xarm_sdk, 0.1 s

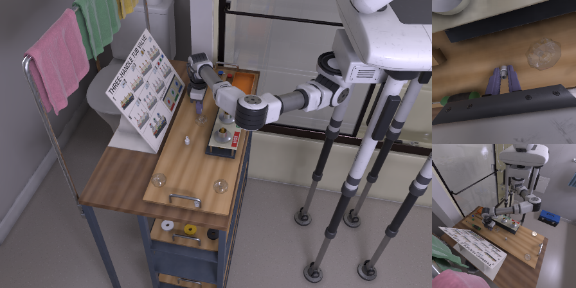R 703 -123 29, 0 0 -100, 19 98 0, 16. Camera 663 1103 1096, -2 -69 -72, -100 1 2
arm.set_servo_cartesian([703.5, -122.7, 29.2, -179.9, -0.1, 168.8])
arm.set_gripper_position(124)

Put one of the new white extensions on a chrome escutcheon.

arm.set_servo_cartesian([702.4, -122.4, 39.7, -180.0, -0.2, 168.9])
arm.set_gripper_position(80)
